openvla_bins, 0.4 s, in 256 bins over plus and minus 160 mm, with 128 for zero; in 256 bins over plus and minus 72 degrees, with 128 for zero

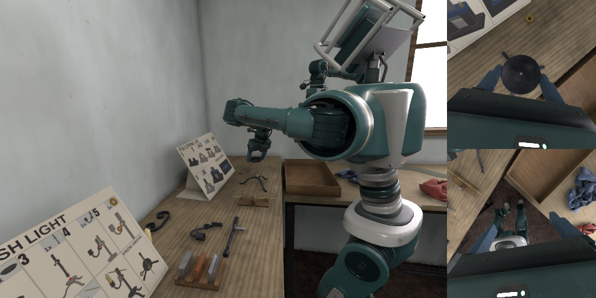R 429 -157 980, 7 97 25, 77 -21 60, 110. L 172 50 1134, -11 79 60, 92 -15 36, 78. Base. Camera 498, -7 -97 -25

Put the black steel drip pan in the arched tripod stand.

128 128 128 128 128 128 255 136 150 138 128 131 129 157 128 128 128
